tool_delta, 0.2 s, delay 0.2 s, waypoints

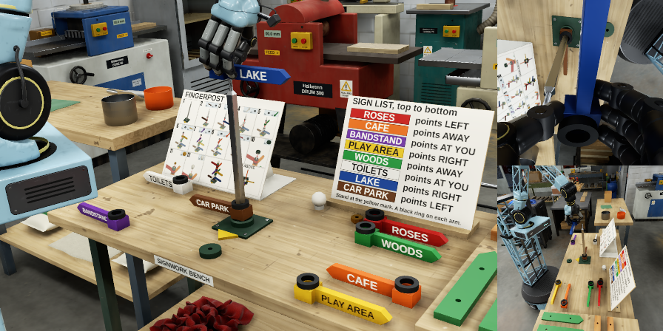R -65 255 1344, -27 94 19, -59 -1 -81, 38, tips 0 -29 174, 30 19 177, 0 32 178, -30 32 178. Base. Camera 711, -3 36 93, 100 7 0

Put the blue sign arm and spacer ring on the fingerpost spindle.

R462480504499499500486t500524491i500490496m500483496r500485496 B500500500
